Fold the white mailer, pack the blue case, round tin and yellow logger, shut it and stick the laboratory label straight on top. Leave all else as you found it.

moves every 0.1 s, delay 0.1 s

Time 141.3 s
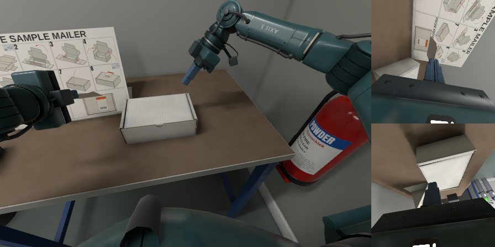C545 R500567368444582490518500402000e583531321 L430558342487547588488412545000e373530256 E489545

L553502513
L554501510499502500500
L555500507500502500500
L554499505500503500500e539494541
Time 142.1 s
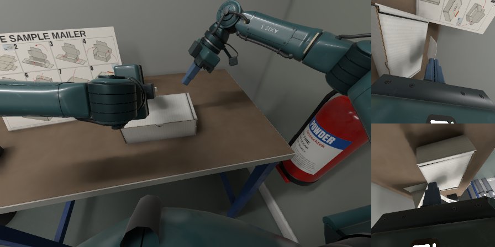C545 R500567368444582490518500402000e583531321 L475558348492547588491412546000e405527292 E489545

L526507501
hold
hold
hold
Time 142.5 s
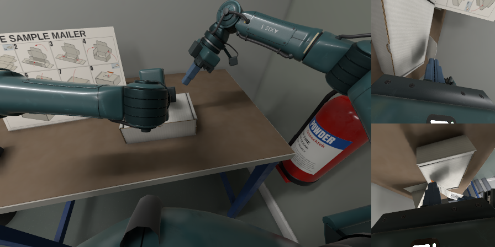C545 R500567368444582490518500402000e583531321 L482560349493547588492412546000e411528295 E489545

L500500500
hold
L500506500
L500516500
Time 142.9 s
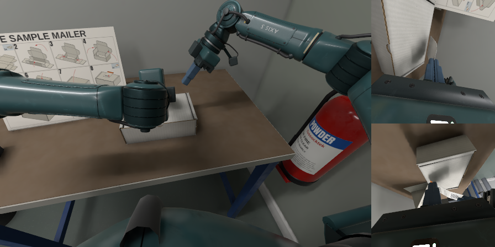C545 R500567368444582490518500402000e583531321 L482561349493547588492412546000e411528295 E489545

L500522497
L501522493
R492505498 L502520490
R479514494 L502520491
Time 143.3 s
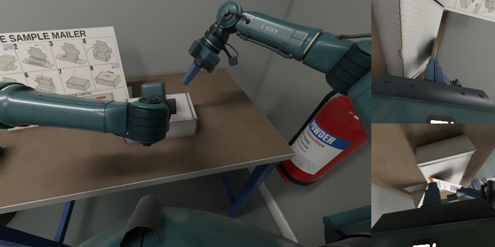C545 R499567368444582490518500402000e583531321 L482570346493547588492412546000e412533296 E489545

R468520492 L501518494
R465518493 L500514496
R465513494 L500510498
R466512494 L501510499
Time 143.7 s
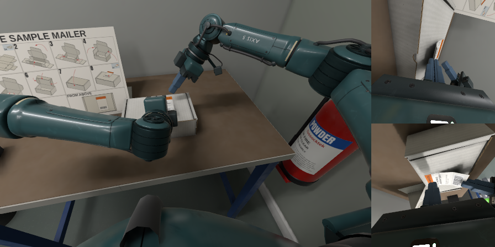C545 R485574365444582490518500402000e575534324 L482576345493546588492412546000e412537296 E489545

R473515495 L501508499
R486520498
R497517500 L500500499499500499513
L500498499
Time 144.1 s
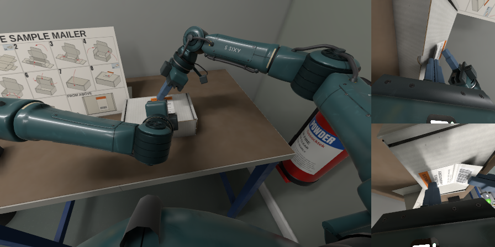C545 R478580364444582490518500402000e569536325 L482578344493546588492411546000e413538297 E489545

R501506500e501502500 L501496495e501490500
L502494487500501500500e503482501
R502502494 L504490479496501499511e504479501
R504495483 L503484478489500498500
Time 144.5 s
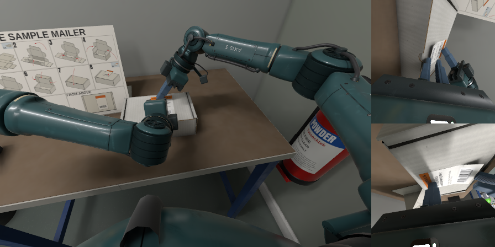C545 R478580363443582490518501402000e570536325 L483575340494548587492413548022e414532297 E489545

R505495476 L500475479483500497516
R505505479 L492465480481500497500
R502510486 L479461483481500497519
R501508493 L465467486481500497500
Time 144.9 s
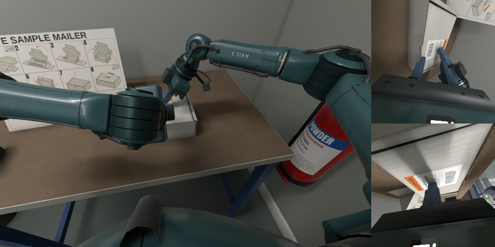C545 R480581355443582491517501402000e576536323 L480563331496569572488428568046e407525293 E489545

R501502490 L453477488481500497520
R503494481 L447486489481500497500
R504495475 L445494487481500497520
R504504479 L445499486480500497500
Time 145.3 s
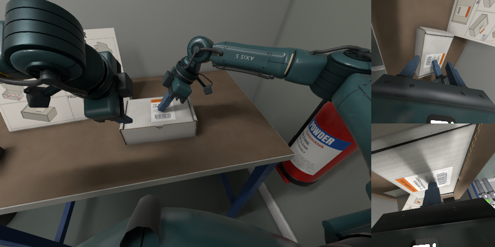C545 R481580349443582490518501402000e580535322 L459556326501586551485450585075e388524278 E489545

R503512486 L457501489484500498500
R501509494 L479501495
R502498497
R505485498
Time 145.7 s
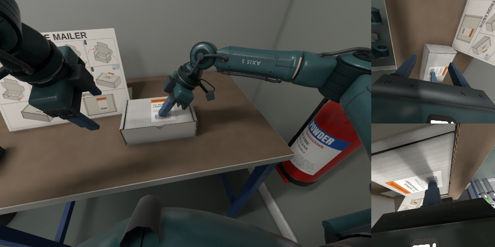C545 R482582345443582490518501402000e582535322 L448557323503592538484463591080e381526270 E489545

R513470502499500500520
R524463504 L500500500
R537466507500500500540
R546472508
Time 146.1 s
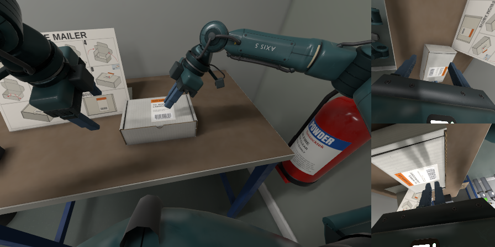C545 R491569347443582490517500402018e589531318 L448557323503592538484462591080e382526271 E489545

R552479509500500500540
R555487509500500500533
R554494510500500500540
R552498510500500500535
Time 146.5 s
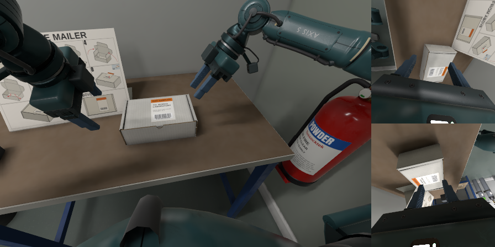C545 R513562351443582491517501401054e603531310 L448557323503592539484462591080e382526271 E489545

R539500507
R519501503
R504500501
hold
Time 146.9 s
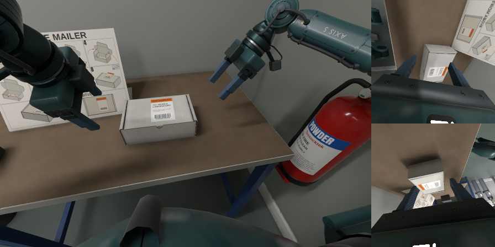C545 R523562352443582490517500401080e608532306 L448557323503592538484462591080e382526271 E489545

R500500500
hold
hold
hold
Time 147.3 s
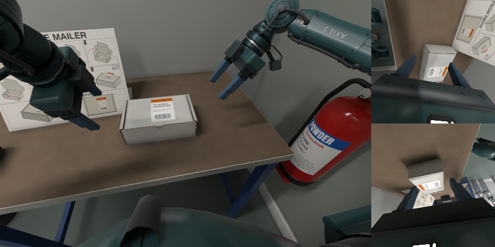C545 R523562352443582490517500401080e608532306 L448557323503592538484462591080e382526271 E489545

hold
hold
hold
hold
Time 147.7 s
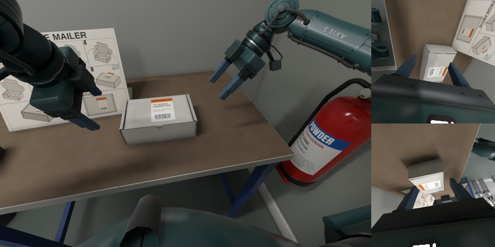C545 R523562352443582490517500401080e608532306 L448557323503592538484462591080e382526271 E489545

done
